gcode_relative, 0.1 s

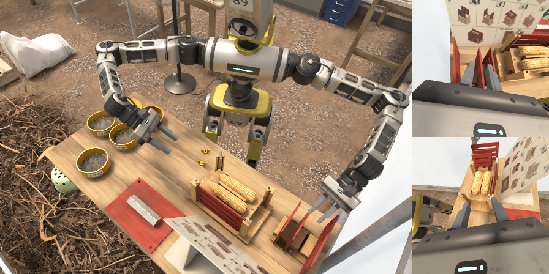R 425 -177 290, 8 82 -57, 100 -10 0, 48. L 509 322 203, 54 -46 -71, -65 -76 0, 26. Base. Camera 916 61 1012, -60 -14 -79, -25 97 1

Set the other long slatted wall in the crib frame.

T2 G91 G1 X-0.5 Y16.8 Z-5.8 A-0.1 B-0.1 C3.6 S25.9
